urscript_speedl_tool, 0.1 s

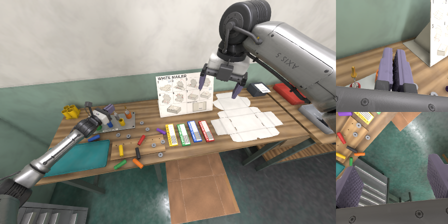R 161 248 313, 0 100 0, 91 0 -42, 94. L -338 541 492, 47 5 88, 89 -2 -47, 4. Camera 740, 0 76 65, 100 0 0

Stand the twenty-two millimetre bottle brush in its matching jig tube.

speedl(in_tool([-0.001, -0.001, 0.000, 0.00, 0.00, 0.00]), a=5) # right
rq_move(0) # right
speedl(in_tool([-0.020, 0.007, 0.012, 0.00, 0.05, 0.01]), a=5) # left
rq_move(254) # left
